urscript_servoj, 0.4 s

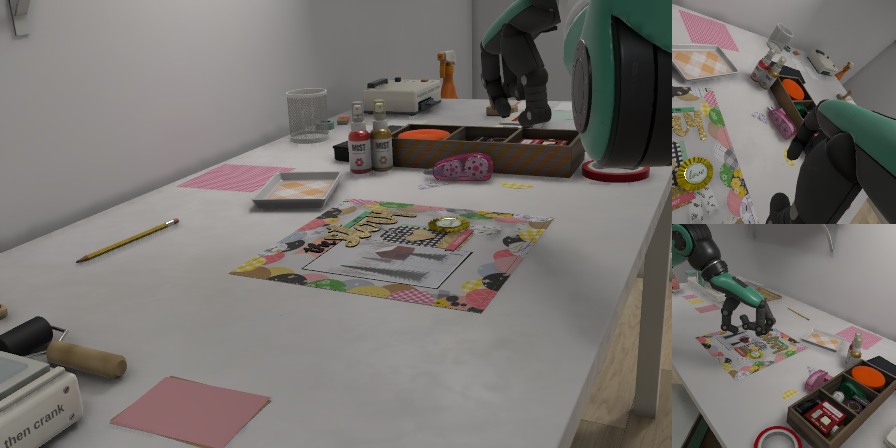R joints 24 -3 117 8 -77 -20, 546 -160 880, 0 -9 -100, 100 -9 1, 29, tips 24 23 136, 25 90 136, 8 54 93. Camera -298 320 1079, 91 -25 -32, -29 -96 -6
servoj([0.4140, -0.0477, 2.0461, 0.1322, -1.3512, -0.3416])
rq_move(192)
set_thumb([0.024, 0.023, 0.136])
set_index([0.025, 0.090, 0.136])
set_middle([0.008, 0.054, 0.093])

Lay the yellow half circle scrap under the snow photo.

servoj([0.3632, 0.0027, 1.9111, -0.0179, -1.2177, -0.2498])
rq_move(210)
set_thumb([0.024, 0.025, 0.135])
set_index([0.025, 0.084, 0.135])
